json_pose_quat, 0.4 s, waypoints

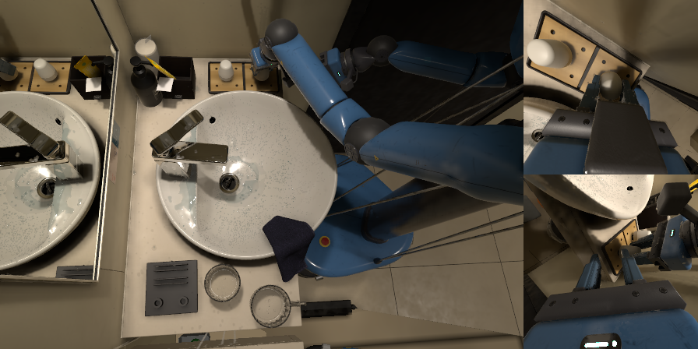R 384 -159 80, 77 26 -58, 60 2 80, 38. L 507 -175 58, 19 -25 -95, -78 -63 0, 38. Camera 402 435 909, 2 -32 -95, -96 -28 8
{"right": {"position": [0.384, -0.159, 0.080], "rotation": [0.233, 0.580, 0.675, 0.391], "gripper": 0.038}, "left": {"position": [0.507, -0.175, 0.058], "rotation": [0.070, 0.890, -0.427, 0.143], "gripper": 0.038}}

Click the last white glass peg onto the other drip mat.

{"right": {"position": [0.386, -0.159, 0.079], "rotation": [0.232, 0.581, 0.675, 0.391]}, "left": {"position": [0.506, -0.175, 0.038], "rotation": [0.071, 0.891, -0.427, 0.137], "gripper": 0.026}}
